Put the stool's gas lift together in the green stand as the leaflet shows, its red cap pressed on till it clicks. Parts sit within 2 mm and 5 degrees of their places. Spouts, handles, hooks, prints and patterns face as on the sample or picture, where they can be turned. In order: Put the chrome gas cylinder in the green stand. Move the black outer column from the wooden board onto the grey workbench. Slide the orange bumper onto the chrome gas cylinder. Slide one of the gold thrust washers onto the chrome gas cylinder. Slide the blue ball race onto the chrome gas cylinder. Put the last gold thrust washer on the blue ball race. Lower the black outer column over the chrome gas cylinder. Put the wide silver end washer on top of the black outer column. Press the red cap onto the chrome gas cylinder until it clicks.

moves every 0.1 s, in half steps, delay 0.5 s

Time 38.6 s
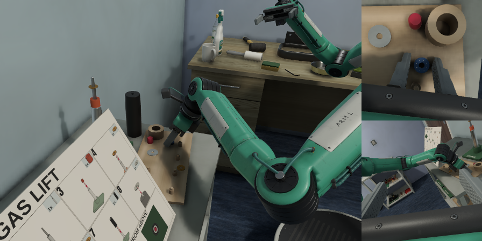C530 R585550522452507413418531548110e685604567 L497633447455588516532500595033e555594352

hold
hold
L502486498
L500466498
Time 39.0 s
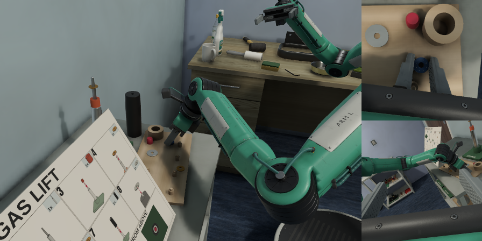C530 R585550522452507413418531548110e685604567 L497633447455588516532500595023e555594352

L490434494
L480412488
L466404480
L454404474
L448408470500498500500
L444410468
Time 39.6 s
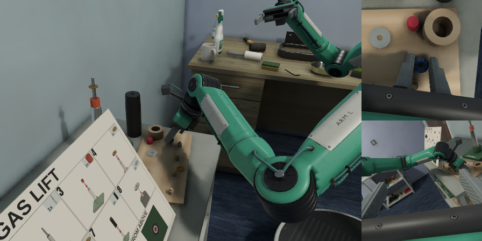C530 R585550522452507413418532548110e685604567 L497628447455588516533500595022e554593352

L442412468
L440414468e476474520
L438418468
L436420467
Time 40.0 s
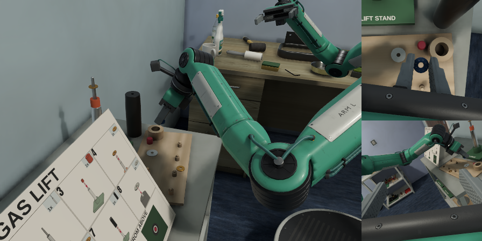C530 R585550522452507413418531548110e685604567 L489609442455588515532500595022e549585351

L434420467
L434422467500498500500
L438432472
L444446478
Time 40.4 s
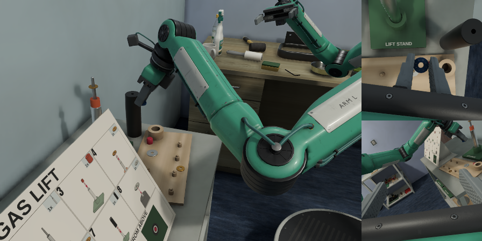C530 R585550522452507413418531548110e685604567 L475591436456588515532500595022e545578352

L456462484
L472476490
L486486496
hold
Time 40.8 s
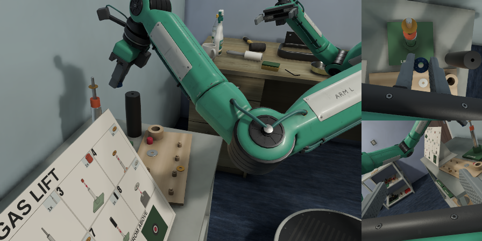C530 R585550522452507413418531548110e685604567 L461575429456589515531500595022e539571357

hold
hold
L492498504
L482498508
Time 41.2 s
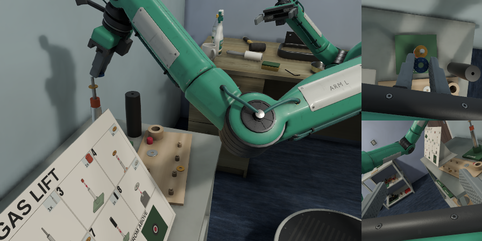C530 R585550522452507413418531548110e685604567 L452568426456588515531500595022e536566362

L482500508
L486502506
L494502502
L500504500
L504508500
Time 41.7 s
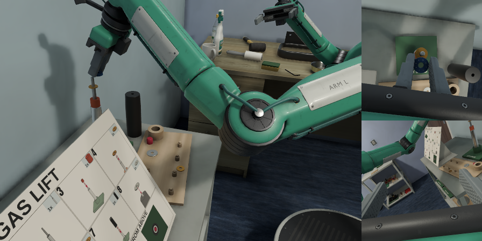C530 R585550522452507413418531548110e685604567 L450568426455588515531500595022e535565364

L504510500
L504514500
L504520500
L504520500
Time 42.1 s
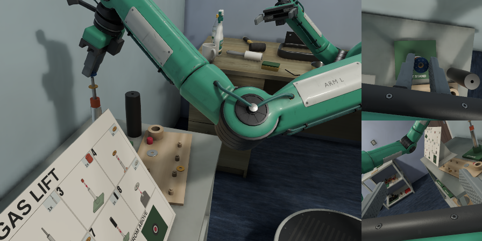C530 R585550522452507413418531548110e685604567 L447569428456588515531500595022e534565367

L502514500
L502510500
L504508500
L504504500
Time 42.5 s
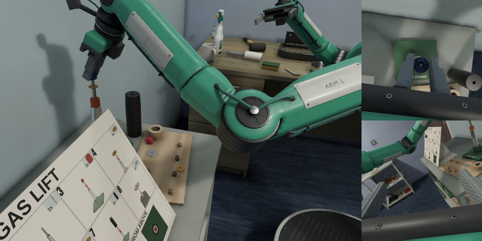C530 R585550522452507413418531548110e685604567 L447571427455588515531500595022e535566366

hold
hold
L502498500500500500514
hold
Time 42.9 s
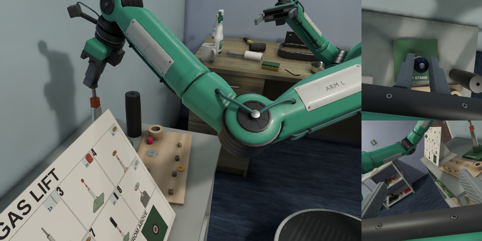C530 R585550522452507413418531548110e685604567 L447575428455588515531500595022e536568365

hold
hold
L514498498
L532504492
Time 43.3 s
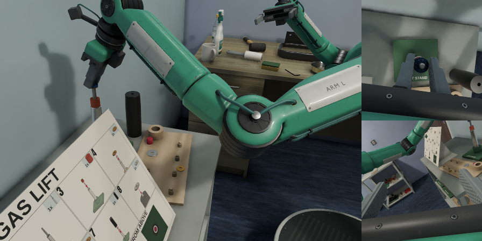C530 R585550522452507413418531548110e685604567 L447576427455588515531500595022e536568365

L556518484500496500500
L578536479500490500500e534528444
L588552479500480500500e538528442
L592564481500470500500
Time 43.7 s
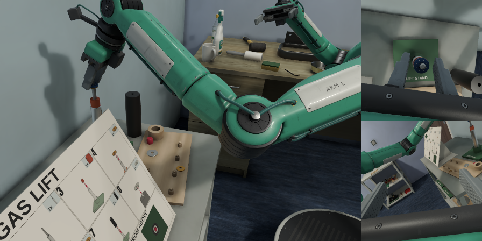C530 R585550522452507413418531548110e685604567 L447576427455588515531500595036e536568365

L590570481500466500497
L588576483500464498500
L586576485500464498500
L586580485500464498500
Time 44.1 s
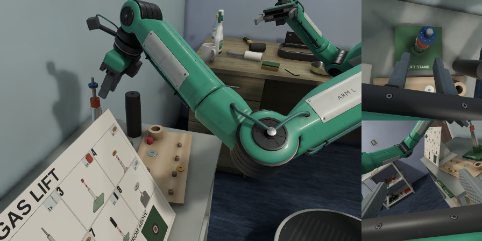C530 R585550522452507413418531548110e685604567 L460582424454588512526500597036e540571355

L584580487500464498500
L586582487498464498500
L578576489498468500500
L570570491500474500500
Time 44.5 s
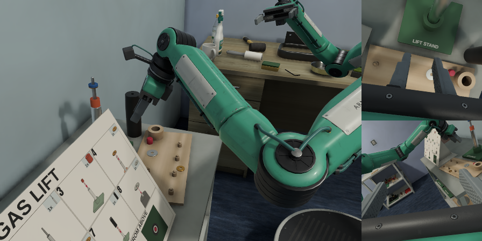C530 R585550522452507413418531548110e685604567 L478598420453588501501500600033e549575343

L556556492500482500500
L540540494500490498500
L522522498
hold
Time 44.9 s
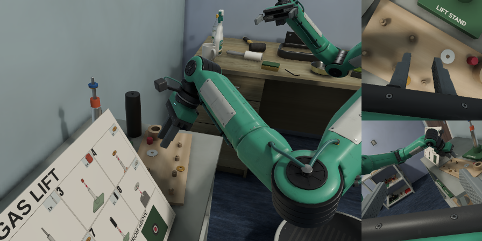C530 R585550522452507413418531548110e685604567 L496616417455589488475500597033e555580338

hold
hold
hold
hold
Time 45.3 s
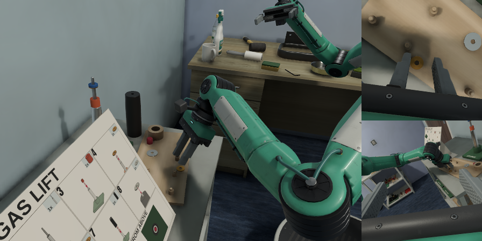C530 R585550522452507413418531548110e685604567 L506627416457589484464500593033e559585337

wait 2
L500498496
L498502492
L498508490
L500514492
L500520498
L502526500
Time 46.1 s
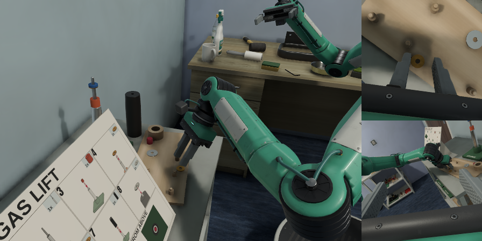C530 R585550522452507413418531548110e685604567 L506627416457589484464500593033e560585337

L504518500
L502508500
L502502500
hold
